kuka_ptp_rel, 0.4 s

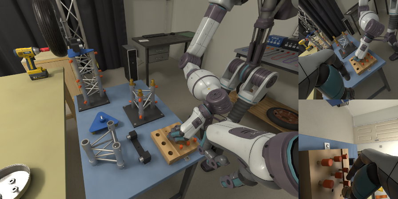R joints 36 4 -72 92 -31 -86 21, 542 163 762, 41 -57 -71, 81 59 -1, 9, tips 22 37 154, 23 80 155, 9 54 93. L joints 91 71 -96 88 125 -67 -86, 601 441 976, 0 0 -100, 0 100 0, 11, tips 21 -36 153, 23 -81 155, 8 -54 92. Torso joints 546. Base. Camera 797 528 1283, -29 -75 -60, -93 36 -1

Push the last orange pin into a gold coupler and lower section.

R: PTP_REL {A1 0.00, A2 0.04, A3 -0.20, A4 -0.08, A5 -0.52, A6 0.07, A7 0.23}
R: GRIP(0.0)
R: SET_thumb({thumb_x 0.2, thumb_y 5.4, thumb_z 0.0})
R: SET_index({index_x 1.0, index_y -5.9, index_z -0.1})
L: GRIP(11.3)
